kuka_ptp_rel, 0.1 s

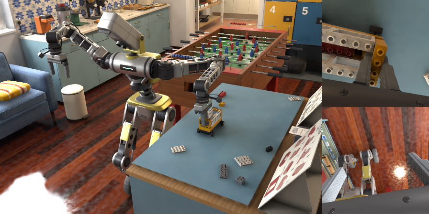R joints -20 133 40 103 -48 92 -144, 377 -272 1142, 0 0 -100, 0 -100 0, 110. L joints 88 135 -91 132 -96 86 87, 138 503 911, 0 9 -100, 100 0 0, 15. Torso joints 375. Base. Camera 1461 1125 1743, -74 -50 -45, -54 84 -5

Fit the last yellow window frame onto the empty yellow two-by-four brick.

L: PTP_REL {A1 -0.03, A2 0.00, A3 -0.33, A4 0.01, A5 -0.22, A6 -0.28, A7 0.04}
L: GRIP(0.0)
